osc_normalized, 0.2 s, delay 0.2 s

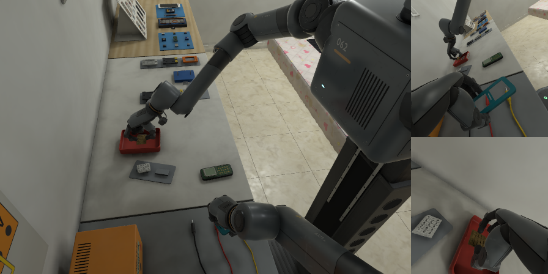R 592 -357 47, 0 1 -100, 97 -25 0, 14, tips 17 24 108, 26 66 109, 6 44 65, -13 42 58. L 395 53 78, -1 0 -100, -30 95 0, 43, tips 17 -17 123, 26 -76 125, 6 -76 124, -14 -43 57. Base. Camera 556 400 783, -19 -68 -70, -97 25 2

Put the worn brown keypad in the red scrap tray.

[0.001, -0.002, 0.001, -0.001, -0.001, -0.006, 1.00, 0.000, 0.000, 0.000, 0.000, 0.000, 0.000, 0.000, 0.000, 0.000, 0.000, 0.000, 0.000, 0.000, 0.000, 0.000, 0.000, 0.000, 0.000, 0.43, 0.000, 0.000, 0.000, 0.000, 0.000, 0.000, 0.000, 0.000, 0.000, 0.000, 0.000, 0.000, 0.000, 0.000, 0.000]
